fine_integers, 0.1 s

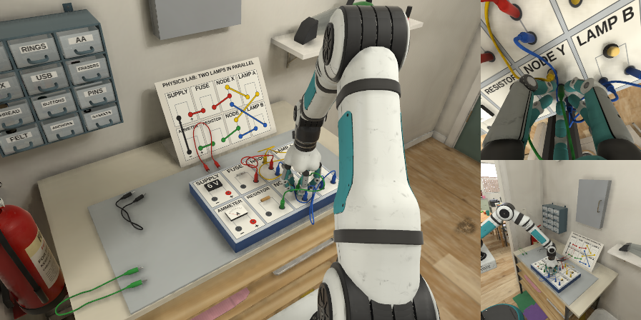R 529 -301 84, 0 0 -100, -99 -17 0, 29, tips 0 -25 145, 22 -7 147, 12 17 148, -13 17 150, -22 -7 147. Base. Camera -35 255 811, 66 -41 -63, -52 -85 1
52948,-30109,8440,-23992,20241,-12,2939,0,-2500,14550,2198,-654,14721,1241,1744,14850,-1285,1747,14952,-2195,-721,14696,0,0,0

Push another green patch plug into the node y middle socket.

53083,-30189,11195,-23985,20269,12,3447,0,-3126,14379,2167,-632,14706,1267,1770,14858,-1302,1783,14961,-2176,-726,14686,-10,-1,0
